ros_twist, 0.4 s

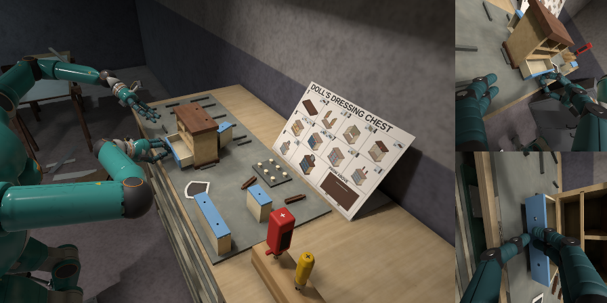R 561 72 49, 83 27 -49, 52 -2 86, 3, tips 0 -10 146, 12 9 147, -12 9 147. L 552 230 126, 46 -76 -47, -45 -65 61, 110, tips 0 64 146, 12 -63 147, -12 -62 147. Base. Camera 392 -797 689, 36 72 -60, 89 -45 0

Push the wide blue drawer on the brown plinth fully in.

right_twist: {linear: {x: 0.026, y: 0.000, z: 0.000}, angular: {x: 0.00, y: 0.00, z: 0.00}}
right_gripper: {position: 0.003}
right_thumb: {thumb_x: 0.000, thumb_y: 0.000, thumb_z: 0.000}
right_index: {index_x: 0.000, index_y: 0.000, index_z: 0.000}
right_middle: {middle_x: 0.000, middle_y: 0.000, middle_z: 0.000}
left_twist: {linear: {x: 0.000, y: 0.000, z: 0.000}, angular: {x: 0.00, y: 0.00, z: 0.00}}
left_gripper: {position: 0.110}
left_thumb: {thumb_x: 0.000, thumb_y: 0.000, thumb_z: 0.000}
left_index: {index_x: 0.000, index_y: 0.000, index_z: 0.000}
left_middle: {middle_x: 0.000, middle_y: 0.000, middle_z: 0.000}
cmd_vel: {linear: {x: 0.000, y: 0.000}, angular: {z: 0.000}}
